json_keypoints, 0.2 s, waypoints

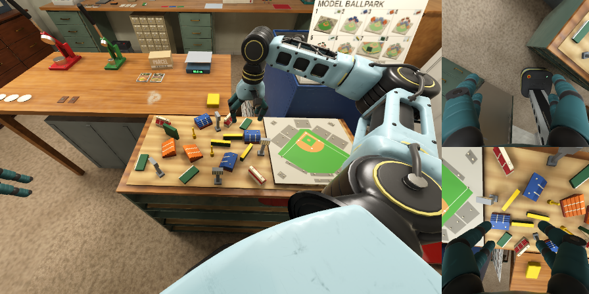R 439 -346 190, 0 1 -100, 43 90 1, 73, tips 19 -45 131, 19 44 131, -19 44 131, -19 -44 131. L 466 307 248, 0 0 -100, 0 -100 0, 112, tips 19 66 131, 19 -66 131, -19 -66 131, -19 66 131. Base. Head -32 53. Camera 116 -40 579, 51 -32 -80, -53 -85 0
{"right": {"points": [439.6, -347.5, 310.1, 419.2, -387.8, 189.6, 459.2, -304.1, 190.5], "thumb": [18.6, -45.4, 131.2], "index": [18.6, 43.6, 131.0], "middle": [-18.6, 43.6, 131.0], "ring": [-18.6, -43.6, 131.0]}, "left": {"points": [466.6, 306.9, 367.7, 466.4, 240.9, 247.8, 466.4, 372.6, 247.7], "thumb": [18.6, 66.1, 131.0], "index": [18.6, -66.1, 131.0], "middle": [-18.6, -66.1, 131.0], "ring": [-18.6, 66.1, 131.0]}, "base": [0.0, 0.0, 0.000], "head": [-0.560, 0.918]}

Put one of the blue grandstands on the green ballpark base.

{"right": {"points": [446.7, -401.1, 275.0, 421.7, -442.9, 155.0, 471.4, -359.1, 155.0], "thumb": [18.6, -47.2, 131.1], "index": [18.6, 46.8, 130.6], "middle": [-18.6, 46.8, 130.6], "ring": [-18.6, -46.8, 130.6]}, "left": {"points": [466.6, 306.9, 367.6, 466.5, 241.0, 247.7, 466.5, 372.7, 247.6]}, "head": [-0.558, 0.919]}
